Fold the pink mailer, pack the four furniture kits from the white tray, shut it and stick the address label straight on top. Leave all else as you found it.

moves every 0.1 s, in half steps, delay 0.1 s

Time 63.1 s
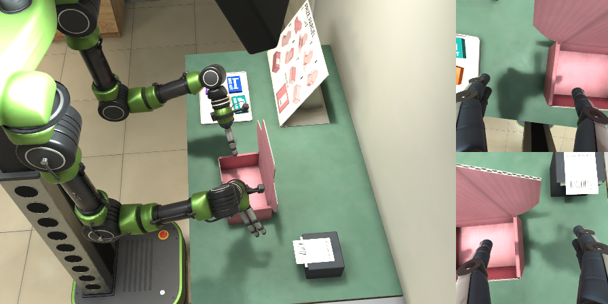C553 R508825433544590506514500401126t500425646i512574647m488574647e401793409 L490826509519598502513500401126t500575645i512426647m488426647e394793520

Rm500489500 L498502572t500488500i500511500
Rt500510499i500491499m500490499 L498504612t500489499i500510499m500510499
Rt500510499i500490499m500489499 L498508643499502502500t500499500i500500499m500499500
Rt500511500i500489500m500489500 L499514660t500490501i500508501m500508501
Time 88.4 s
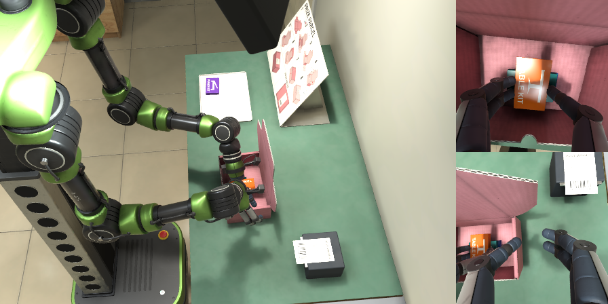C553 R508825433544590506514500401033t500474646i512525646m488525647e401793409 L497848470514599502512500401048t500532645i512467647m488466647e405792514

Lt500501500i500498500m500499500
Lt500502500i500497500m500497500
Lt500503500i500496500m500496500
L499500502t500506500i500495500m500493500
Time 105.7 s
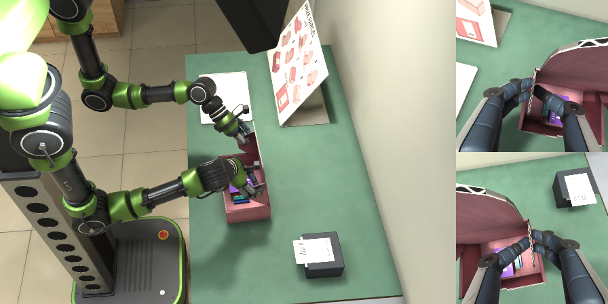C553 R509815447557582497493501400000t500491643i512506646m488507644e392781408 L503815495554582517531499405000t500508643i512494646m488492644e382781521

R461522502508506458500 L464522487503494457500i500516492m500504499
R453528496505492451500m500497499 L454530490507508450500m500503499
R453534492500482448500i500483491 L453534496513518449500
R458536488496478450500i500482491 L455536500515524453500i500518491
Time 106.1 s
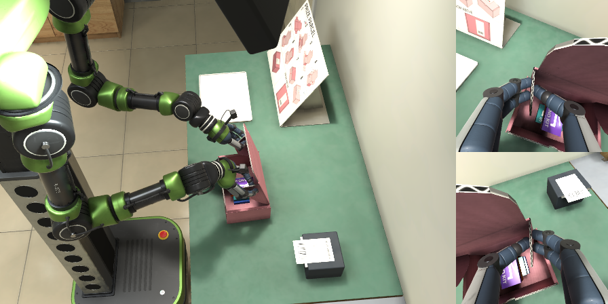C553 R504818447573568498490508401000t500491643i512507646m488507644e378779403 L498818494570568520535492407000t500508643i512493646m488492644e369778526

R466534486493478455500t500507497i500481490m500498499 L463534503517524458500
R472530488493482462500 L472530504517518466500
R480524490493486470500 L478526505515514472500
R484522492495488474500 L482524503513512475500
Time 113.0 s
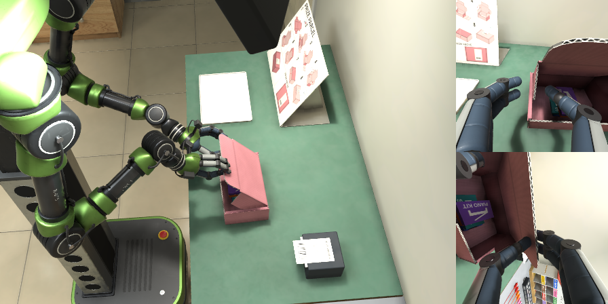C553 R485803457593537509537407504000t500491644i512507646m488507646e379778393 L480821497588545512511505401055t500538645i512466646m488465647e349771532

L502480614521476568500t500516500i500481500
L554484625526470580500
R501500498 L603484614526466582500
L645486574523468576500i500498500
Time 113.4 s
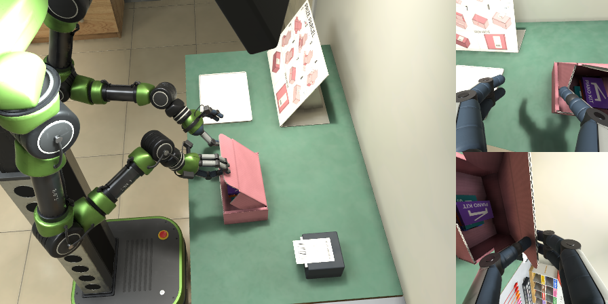C553 R485803457593537509537407504000t500491644i512507646m488507646e379778393 L484819513563572528518522404089t500554645i512448647m488448647e360776522

R501502498500500496500 L678492517521472565500
R498502499500500493500 L687500461517478556500
R496504500500500488500 L675508420515482547500
R494506499501500487500 L638516388512486538500
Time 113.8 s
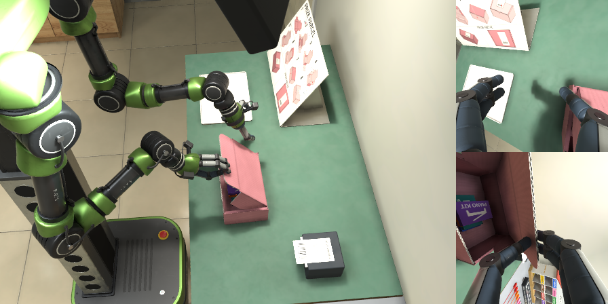C553 R485803457594534509534406504000t500491644i512507646m488507646e378778392 L512820513532584543520539410089t500554645i512447647m488448647e406779517

R494506499501500487500 L589528350508490529500
R494506499503500488500 L540540327504494517500
R494506499502500489500 L500548326503498511500
R494506499501500491500 L477550349
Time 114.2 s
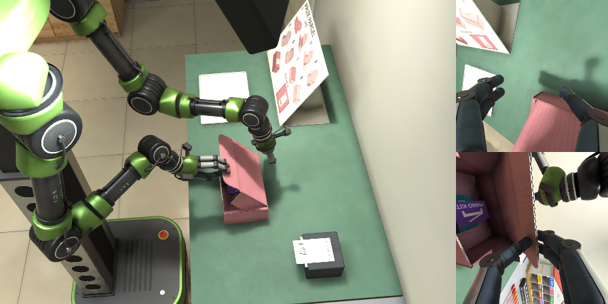C553 R485804457596528509528404503000t500491644i512507646m488507646e377777390 L523826488518585549519545413089t500554645i512447647m488448647e428771506

R496504500 L465546386
R496506500501500491500t500512495i500488495m500487494 L466538427
R496512500501500475500 L475524461
R493520500503500464500
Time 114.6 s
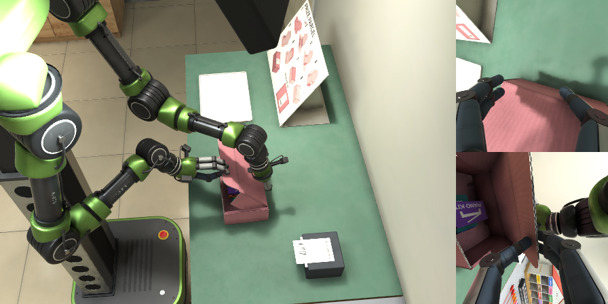C553 R484805457597522509522402502000t500491644i512507646m488507646e376776388 L518832473517585549518546413089t500554645i512447647m488448647e428770500

R490528501503500462500
R492532502503498464500
R496536502504498467500
R503538502503498464500t500509496i500486493m500484493
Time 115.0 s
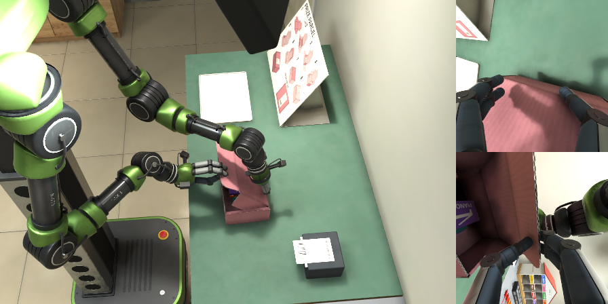C553 R483808456600502509502400501000t500494643i512509647m488509647e376775384 L517833472518586549519546413089t500554645i512447647m488448647e428770500

R508540503503500464500 Lt500501500
R512540503504500467500t500505498i500483491m500481491
R514538504504498474500t500502500i500482491 L494502501
R518536504503498480500t500506498i500486494m500484493
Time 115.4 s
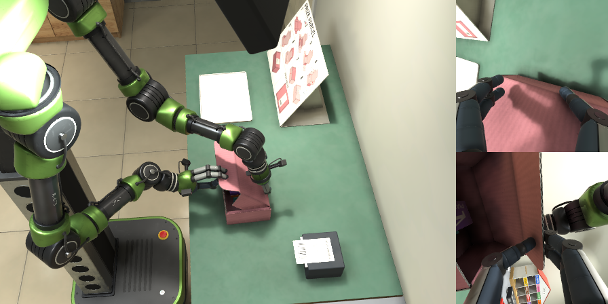C553 R484813456598483509483401499000t500497641i512510647m488510648e378776386 L518832472518585549520545413090t500554646i512447647m488448647e428770500

R518532504501498487500
R514526504500500488500t500509496m500485494
hold
hold
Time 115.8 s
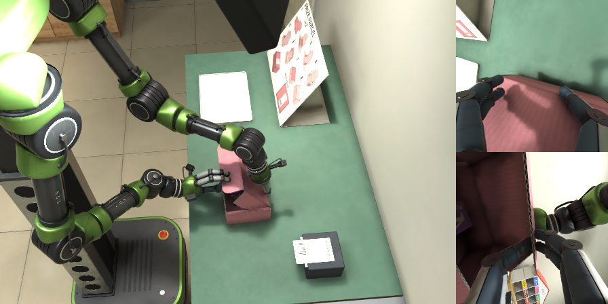C553 R486817457597476510476403498000t500495643i512510647m488510648e380777389 L518833472518586548519545413089t500554646i512447647m488448647e427770500

hold
hold
Lt500501500
R502502501t500509495i500489496m500487495
R504506500t500504498i500495498m500495498 L497502501499498502500
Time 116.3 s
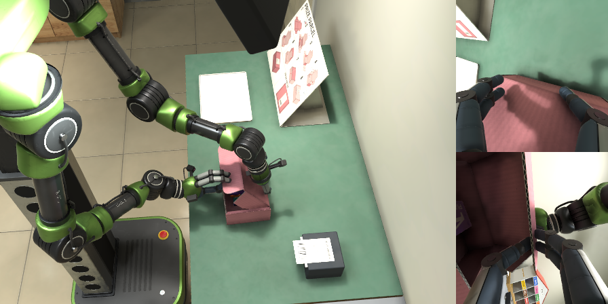C553 R486818457596475509475403498000t500495643i512511647m488510648e380777390 L518833472518586548519545413090t500554646i512447647m488448647e427770500

R507508497t500499500i500501500m500501500 L501502498497494501500
R509510496500500507500t500498500i500501500m500501500 L504502498
R508512498499500516500t500497500i500502499m500502499
R506512499499500525500t500496500i500502499m500502499 Lt500502500
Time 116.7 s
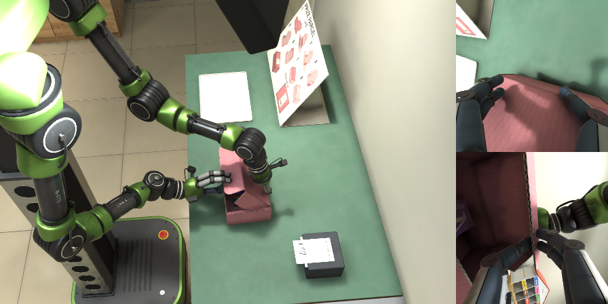C553 R487819456597479510480402498006t500493643i512516648m488516648e380777390 L518833472517586548522544413089t500554646i512447647m488448647e428770500

R504514500497500531500t500490502i500506499m500507499 L498500499499500502500
R503514499496500537500t500489502i500505499m500506498 L497500501499498502500
R500516500495500542500t500491502m500503498
R494522501495500546500t500495501i500499499 L494500501497494501500
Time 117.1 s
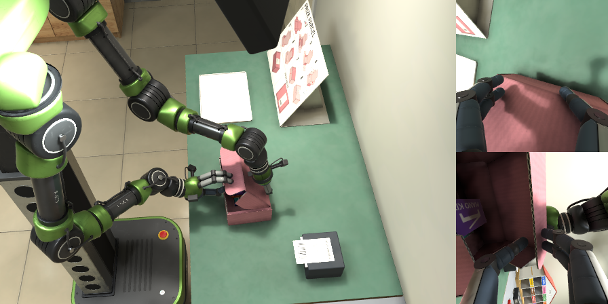C553 R488821456599496510496400500025t500482645i512524647m488524647e378777389 L518833472516587548522544413090t500554646i512447647m488448647e429770499

R488528500493500552500t500497501i500497499m500497499 L493500500496492500500
R484534499495500558500i500495499m500495499 L493502500494488499500
R479536499494498562500m500494498 L491502499491484499500
R479538499495500565500i500492498m500494498 L490504501489482498500
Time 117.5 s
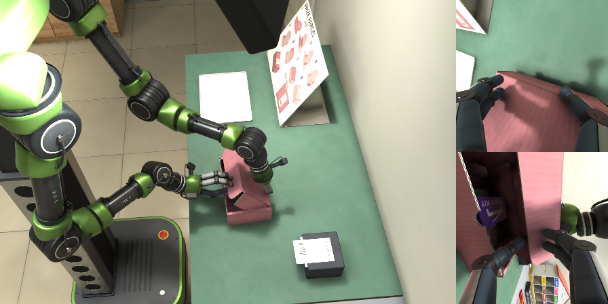C553 R486827456596525509525403503027t500480646i512526647m488522646e378777391 L517833472513588546528541413090t500555646i512447647m488448647e428770500

R480536502493498564500i500491498m500496500 L490504501488482497500
R482534503495498558500i500491499m500499501 L490506501486484496500
R483530504494498551500 L490506501484484495500m500499500
R485530502497500538500m500501501 L489506503484484495500t500497500i500503500m500502500
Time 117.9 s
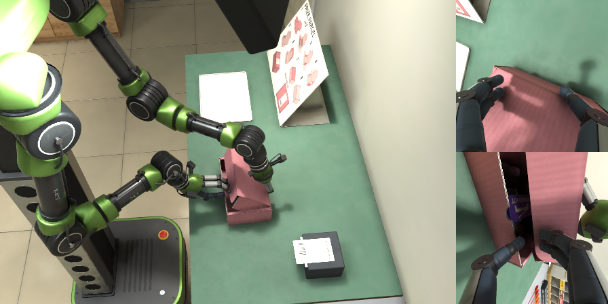C553 R482833455584554508554416506021t500480646i512517645m488518646e380779396 L517834472511591541537535414092t500555646i512447647m488445647e426771502

R487528501497500527500i500500501 L489506503484486495500t500492500i500505500m500506500
R488528500499500516500i500503501m500502501 L489508503484488495500t500490500i500507500m500509500
R490528501499500509500i500504501m500503502 L490508501485490493500t500502500i500498500m500502500
R492522502i500505501 L492508502487490494500
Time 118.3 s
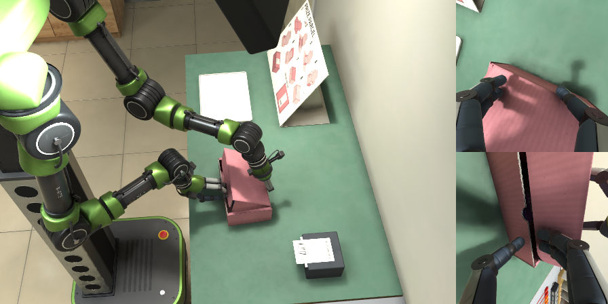C553 R480838455577564508563423507020t500480646i512516646m488518646e382779398 L516834472511593535543527414083t500548646i512452647m488445646e424773504

R493514503i500505501m500503501 L492510502489492495500i500495500m500503501
R496506502i500505501 Lm500504501
Ri500505501m500504501 Lm500505501
Ri500505501 Lm500506501
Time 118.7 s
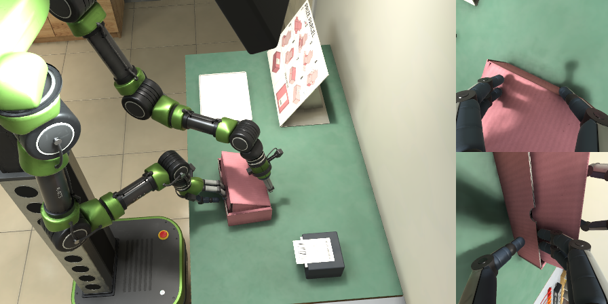C553 R479840455576564508564423507022t500480646i512518646m488519647e382779398 L515835472512594531545523414091t500554646i512447647m488444646e422773505

Ri500505502
Ri500505502 Lm500507501
Ri500506502
R497496501t500494500i500513501m500510500 L493508500495494497500m500508502
R491492499t500493500i500514501m500511500 L490510501490490494500
R481488493i500514501m500511500 L484502499485488493500m500509502
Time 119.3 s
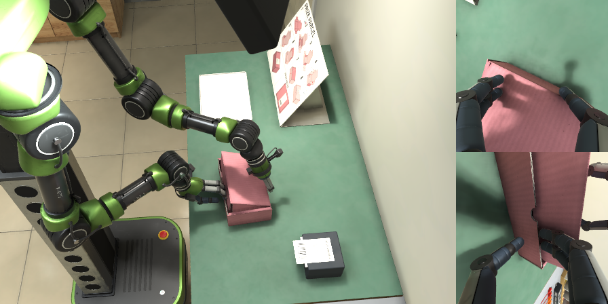C553 R479840455576564508564424507032t500475646i512524647m488525647e381779398 L515835472512594531546522414091t500554646i512447647m488444646e422774505

R469484481i500512501 L472474499486492496500
R465480462499500497500i500510500m500502500 L455450496486504500500m500510501
R470476434501500491500i500504500m500497500 L431438490479524508500
R490470411501502484500i500495500m500495500 L409442483472544515500m500498499
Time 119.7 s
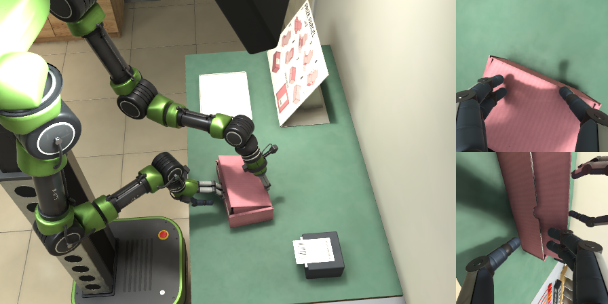C553 R474838450577563508563423507042t500473646i512534647m488530647e376777393 L510830471512597523545515412086t500554646i512447647m488453648e416776508

R518468391502502478500i500492500 L392456480466556521500m500494499
R550470383503504473500 L395478479468556520500
R576476385502504471500 L414510486476542516500
R592484395502504471500 L440540491485524509500
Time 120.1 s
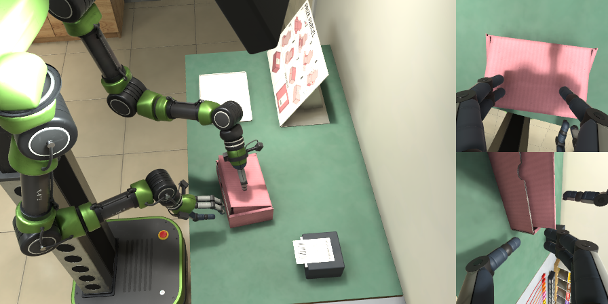C553 R480833432584553508553415505037t500473646i512527647m488526647e364774396 L493825467506600504518503402089t500554646i512447647m488448647e407779513

R599492409500504474500 L465556495
R604500421501504479500 L482560498496504502500
R610506430502502482500 L493552500
R614514434501502484500 L496540500m500499500
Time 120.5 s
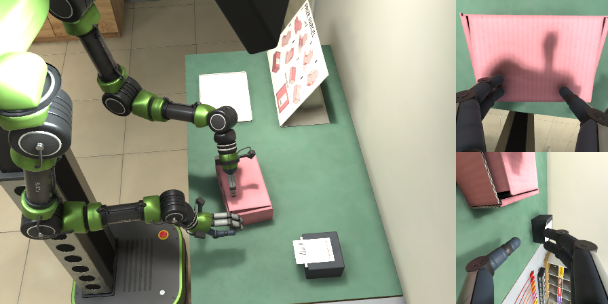C553 R496832419590542507542409503037t500473646i512527647m488526647e369777406 L489834467504600501513500401089t500554646i512447647m488448646e404779514

R619520438500502486500 L497526501
R619524442500502486500 L497512501
R614528449500502488500 L499494502
R602528458499502490500 L497476501500500500500
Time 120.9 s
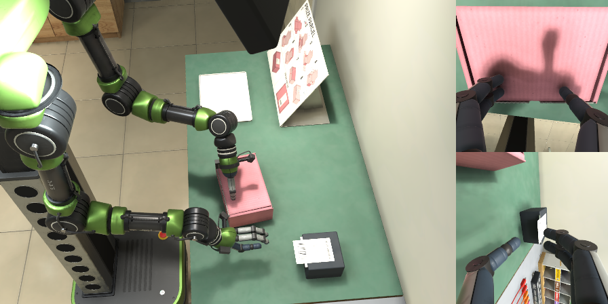C553 R516836409594535507534406503037t500473646i512527647m488526647e385780410 L489837467504600501513500401090t500554646i512447647m488447646e404779514

R581524468500502493500 L499452502
R559518478501502494500 L497444501
R533510488 L497456501
hold
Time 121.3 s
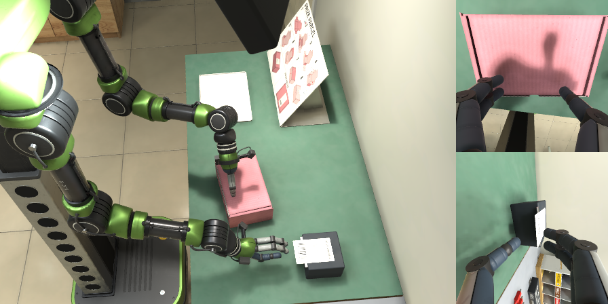C553 R527839405595531506531405502037t500473646i512527647m488526647e397781409 L489830467504600501513500401090t500554646i512447647m488447646e404779514

hold
hold
hold
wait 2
R497498501
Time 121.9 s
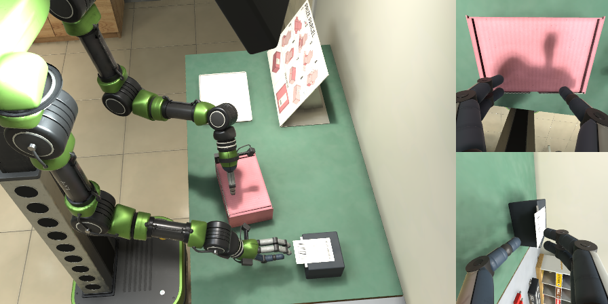C553 R528840404595531506531405502037t500473646i512527647m488526647e398781409 L489828467503600501513500401090t500554646i512447647m488447646e404779514

R496498502
hold
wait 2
R520498503t500503500i500496500m500497500 L503492495500498500500t500498500i500502500m500503500
R538498503t500505500i500494500m500494500 L512482489500496500500t500490500i500510500m500511500
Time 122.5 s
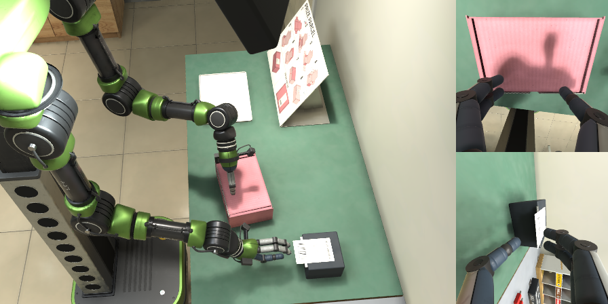C553 R528840405595531506531405502035t500473646i512526647m488525647e398781409 L489828467503600501513500401089t500553646i512447647m488447646e404779514

R553496505t500505500i500494500 L521472482500494500500t500489500i500512500m500512500
R552498504t500505500i500494500m500494500 L530466479500492500500t500489500i500512500m500512500
R540498504t500505500i500494500m500494500 L537460478500490500500t500489500i500512500m500512500
R528498504t500505500i500494500m500494500 L543456480500490500500t500488500i500512500m500512500
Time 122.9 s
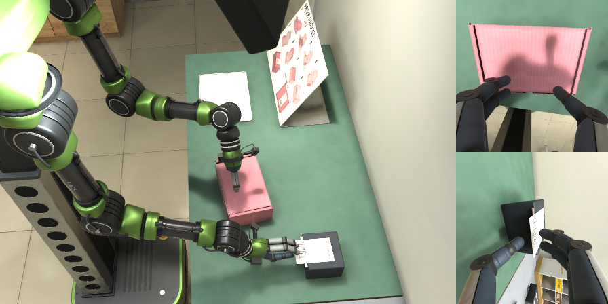C553 R537840405595531506531405502020t500481646i512518647m488517647e406780408 L495823463503600501518500402058t500538646i512463647m488464647e409778512

Rt500505500i500494500m500494500 L548454487500492500500t500488500i500512500m500512500
Rt500505500i500494500m500494500 L551456494t500488500i500512500m500512500
Rt500505500i500494500m500494500 L549462505t500496499i500503499m500503500
Rt500505500i500494500m500494500 L546468510t500497500i500503500m500502500
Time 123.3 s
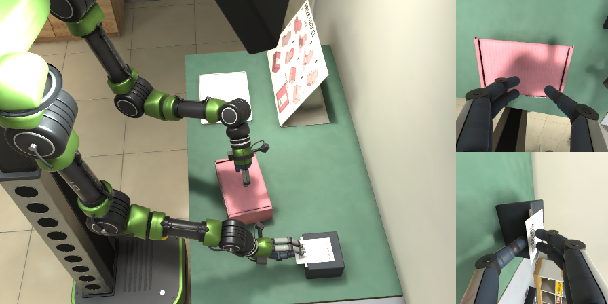C553 R538839405595531506531405502009t500486646i512512647m488511647e408780408 L502817462503600501520501402035t500527646i512474647m488474647e417776509

Rt500505500i500494500m500494500 L539474513t500497499i500502499m500502499
Rt500505500i500494500m500494500 L529480514t500492498i500506499m500505499
Rt500505500 Lt500499500i500501500m500501500
Rt500503499i500497499m500497499 L507492504t500496500i500503500m500503500
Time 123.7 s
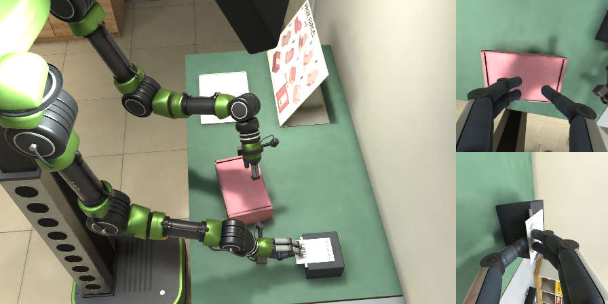C553 R538839405595531506531405502000t500490646i512506648m488506648e408780408 L507814464503600501520501402028t500522644i512477646m488477646e422774508

Rt500506497i500494497m500495497 Lt500502501i500500501m500500501
Rt500510494i500491495m500491495
hold
hold
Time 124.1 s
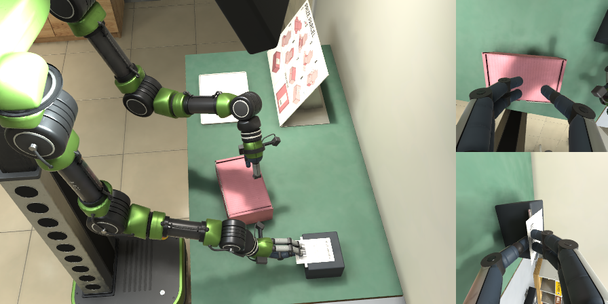C553 R539839405595531506530405502000t500492645i512506647m488506647e408780408 L508813464503600501520501402030t500523645i512477647m488477647e422774508

R500496500
R502490501
R496480500
R488470500
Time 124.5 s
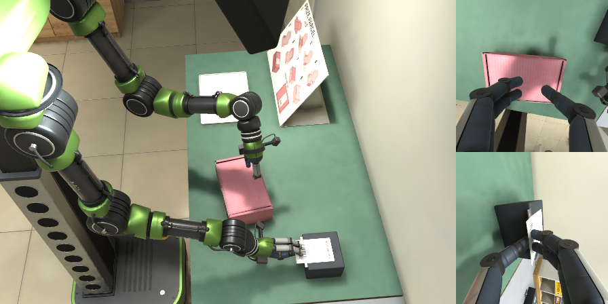C553 R539838405595531506530405502000t500492644i512505647m488505646e408780408 L508813464503600501520500402030t500524645i512477647m488477647e422774508

R474450496
R458430495
R440416502
R420418518498498499500 L496498502
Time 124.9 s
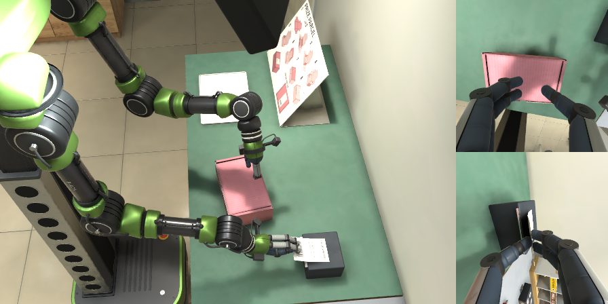C553 R534829405595531506531405502000t500493644i512505646m488505646e401781409 L508813464503600501520501402030t500524645i512477647m488477647e422774508

R396436550498494499500
R375456587498490499500
R362472623498488499500
R356482648498488499500
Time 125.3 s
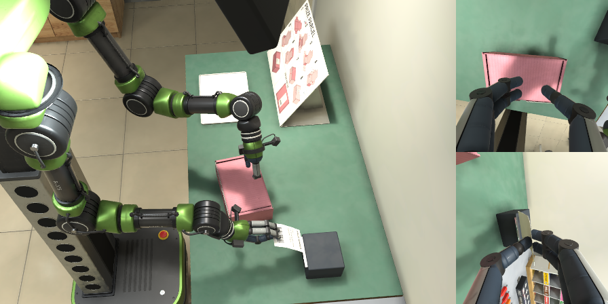C553 R516821416595531509531405504000t500493644i512505646m488505646e382780409 L508813464503600501520501402030t500524645i512477647m488477647e422774508

R363488659498488499500
R375494662498486499500
R398498656498486499500
R419502645498486499500
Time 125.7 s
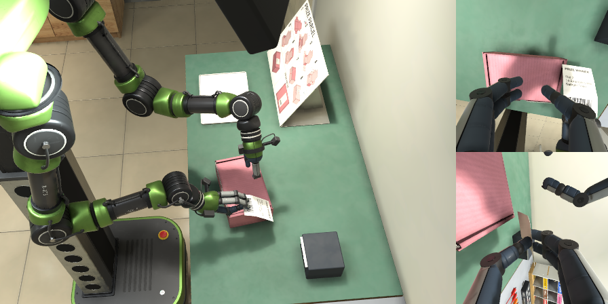C553 R496819442594531515531405507000t500493644i512505646m488505646e371777398 L507813464503600501520500402030t500524645i512477647m488477647e422774508

R444504620
R461504596501492498500
R476504561501494498500
Rt500507497
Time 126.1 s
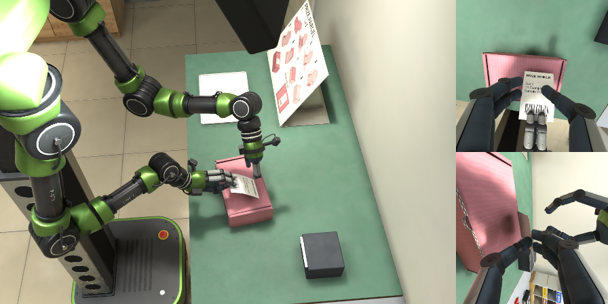C553 R488820458593531519530405509000t500493644i512505646m488505646e377777393 L508813464503600501520501402030t500524645i512477647m488477647e422774508

hold
hold
hold
hold
R501514503505502503500 L502510501t500502500i500498500m500499500
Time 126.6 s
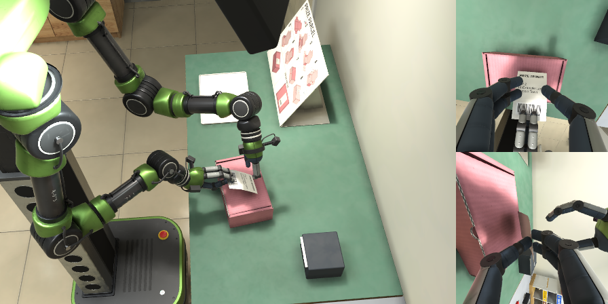C553 R488820460593531520529405509000t500493644i512505646m488505646e377777393 L508813464503600501520501402030t500524645i512477647m488477647e422774508

R501530503509504508500 L503524502
R502544504507504519500 L507544504
R503548502502502527500 L508560505m500499500
R505546503496502537500 L507572504
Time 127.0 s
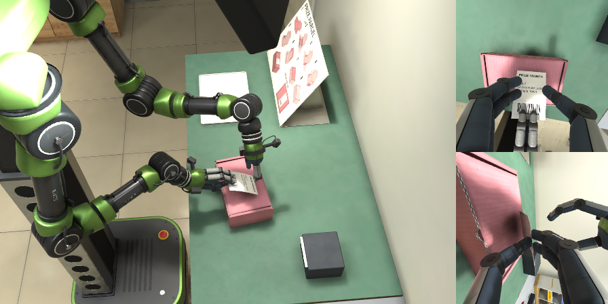C553 R488825460592535519535406505000t500493644i512505646m488505646e379778395 L509818464503600501520501402033t500526645i512475647m488476647e422774508

R505542503492500542500 L505574503
R505532503490500543500 L502568501
R503526502492500540500 L499558502
R502518501493500531500 L499548502
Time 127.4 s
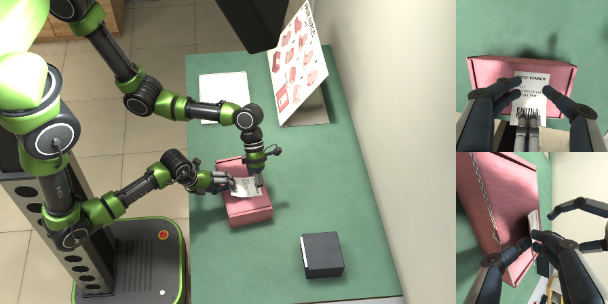C553 R489832460582555517555417508000t500493644i512505646m488505646e385780401 L510829464503600501520501402033t500526645i512475647m488475647e422774508

R502512501495500523500 L497540501
L497536501
L497530501
L496520500
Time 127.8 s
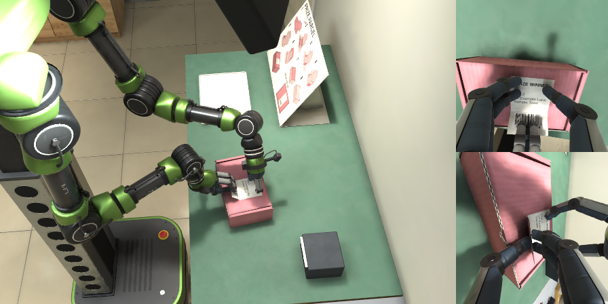C553 R489835461574565516564424510000t500492644i512505646m488505646e388780404 L510836464503600501520501402033t500526645i512475647m488475647e423774508

R498500499t500507498i500491496m500491496 L491516499
L480516497
L468516494
L453516492t500501501i500501500
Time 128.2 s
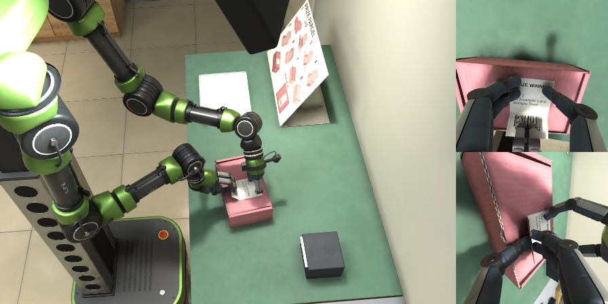C553 R489835461574565516565424511000t500492645i512505646m488505646e389780404 L509836464504600501520500402033t500525645i512475646m488475646e421774508

L445516489t500502501
L444516491499500502500
L452516494
L464516497t500503501i500499501
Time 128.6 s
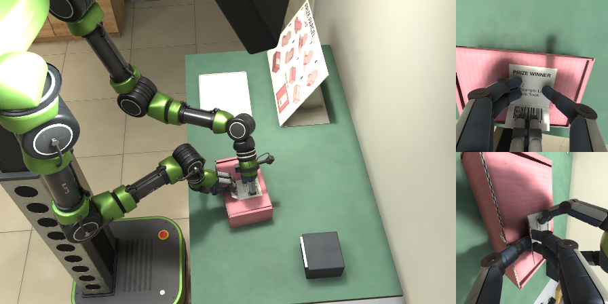C553 R489835460574565516565424511000t500492645i512505646m488505646e389780404 L503836463504600501521500402031t500525645i512476646m488477646e415777510

Lm500498501
Li500498501m500497501
hold
Lm500496502
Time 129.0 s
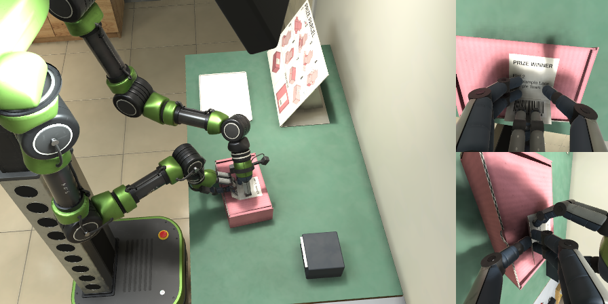C553 R489835460574565516565424511000t500492645i512505646m488505646e389780404 L500836462504600500521499402032t500526645i512477646m488477646e414777510

Li500497501
Rt500504498i500496498m500495498
R500496500t500501500i500499500m500499500 Lt500502501m500496502
R503494499t500498500i500502500m500502500 Li500497501
R504492500t500497500i500503500m500503500
Rt500496500i500504500m500504500 Li500496501m500495502
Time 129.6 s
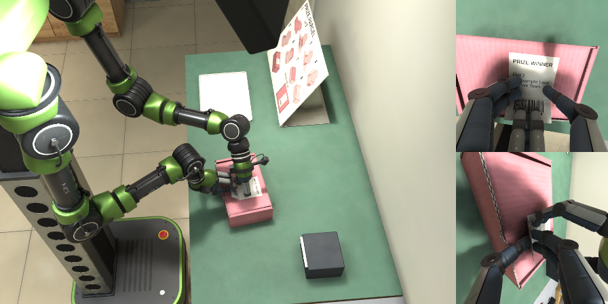C553 R489834460574565516565424511000t500491645i512506647m488506647e389780405 L500836462504600500521499402033t500526645i512476646m488476646e414777510

R500494500t500493500i500508500m500508500 Lt500502501
Rt500492500i500507500
R496498500t500492500
R494498499 Li500496502m500495502
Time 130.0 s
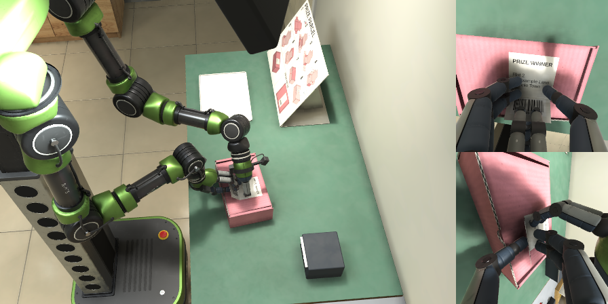C553 R490834460574565516565424511013t500483645i512513647m488513647e389780405 L500836462504600500520499402033t500526645i512475646m488476646e414777510

hold
R494498499t500499500
R491498499t500501500 Lm500494502
R489498498t500502500
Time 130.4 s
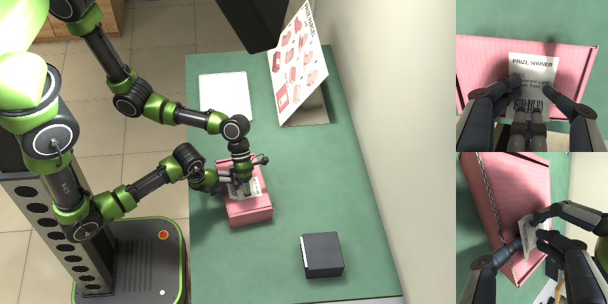C553 R489834460574565516564424510019t500479645i512515647m488515647e388780404 L500836462504600500521500402033t500526646i512476647m488476646e414777510

Rt500503500
R489498498t500503500 Lt500503501
Rt500503500
R489498498t500503499
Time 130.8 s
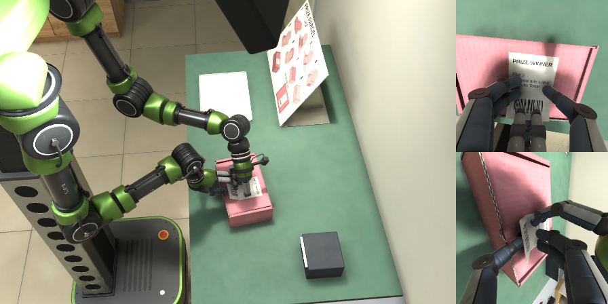C553 R489834460574565516564424510017t500480646i512515647m488515647e388780404 L500836462504600500521500402033t500526646i512475647m488476646e414777510

Rt500503499 Lm500493502
R491498499
R491498499t500503499
R491498499t500503498
